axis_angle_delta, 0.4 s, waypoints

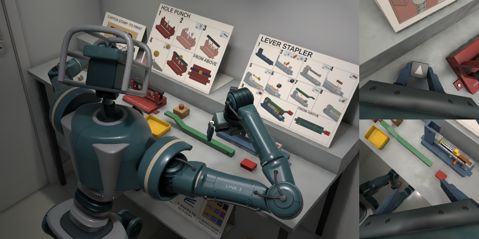R 318 -221 186, 26 33 -91, 80 -59 1, 105. L 546 496 20, 32 -33 -89, -71 -70 0, 40. Base. Camera -549 -780 966, 61 54 -58, 66 -75 1

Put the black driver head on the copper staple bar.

right position: 0.0 0.0 0.0
left position: 0.0 -0.1 2.3; gripper: 2.9
